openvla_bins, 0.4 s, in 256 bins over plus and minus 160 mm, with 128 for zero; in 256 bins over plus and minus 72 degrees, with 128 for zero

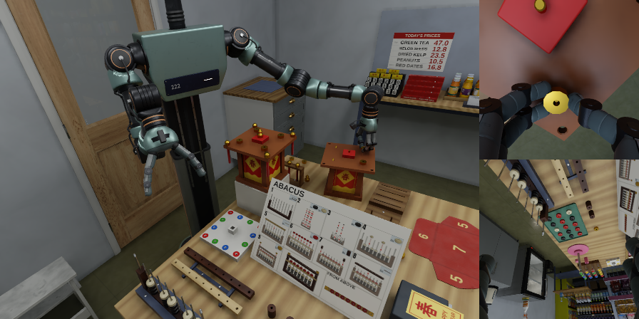R -172 56 707, 35 94 0, 86 -32 39, 126, tips 0 -75 146, 12 74 147, -12 74 147. L 550 -55 1169, 8 85 52, -20 -49 85, 15, tips 0 16 145, 12 -16 146, -12 -16 146. Base. Camera 795, -8 -85 -52

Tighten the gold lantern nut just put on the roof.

128 128 128 128 128 128 255 128 128 128 128 128 128 128 128 128 130 128 127 135 200 172 0 128 128 128 128 128 128 128 128 128 128 128 128
